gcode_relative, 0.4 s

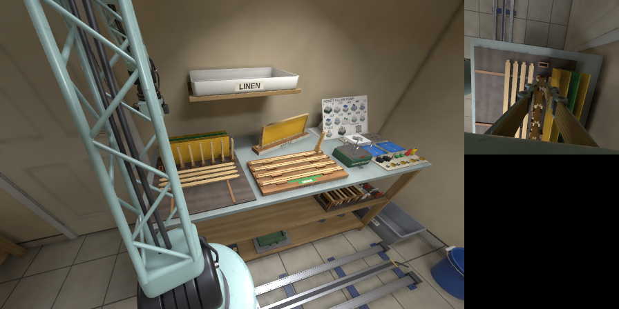R 110 -612 185, 0 0 -100, -2 -100 0, 21. Base. Head -106 37. Camera -44 127 629, -22 -77 -60, -96 27 0

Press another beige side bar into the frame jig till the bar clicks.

G91 G1 X-11.3 Y16.4 Z23.5 A0.0 B0.0 C0.0 S10.0
